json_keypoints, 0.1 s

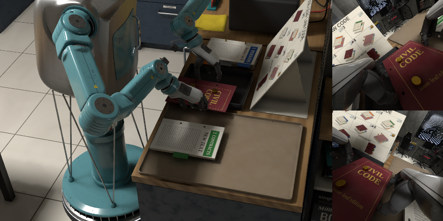R 426 -123 34, 1 33 -94, 100 -4 0, 34, tips 15 13 124, 15 80 124, 6 44 74. L 432 45 34, -1 -12 -99, -100 3 0, 35, tips 15 -13 124, 15 -81 125, 6 -44 74. Base. Camera 806 -1446 1143, -27 73 -63, 95 30 -5
{"right": {"points": [424.2, -161.9, 147.6, 398.8, -121.3, 34.3, 452.8, -123.7, 34.3], "thumb": [15.4, 12.9, 124.2], "index": [15.4, 80.2, 124.5], "middle": [6.3, 43.7, 74.3]}, "left": {"points": [433.2, 59.8, 153.6, 405.0, 46.0, 34.6, 459.5, 44.1, 34.4], "thumb": [14.5, -12.7, 124.3], "index": [15.2, -80.8, 125.4], "middle": [6.0, -43.6, 74.4]}, "base": [0.0, 0.0, 0.000]}

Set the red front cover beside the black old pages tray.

{"right": {"points": [423.4, -159.6, 148.0, 398.5, -118.7, 34.8, 451.7, -121.0, 34.8], "thumb": [19.7, 11.9, 124.3], "index": [15.9, 79.7, 125.6], "middle": [6.3, 43.3, 73.8]}, "left": {"points": [433.4, 59.0, 153.5, 405.6, 44.5, 34.6, 459.4, 42.8, 34.4], "thumb": [20.2, -13.5, 124.4], "index": [15.4, -81.9, 125.5], "middle": [6.0, -43.6, 74.5]}, "base": [-0.1, 0.1, 0.000]}
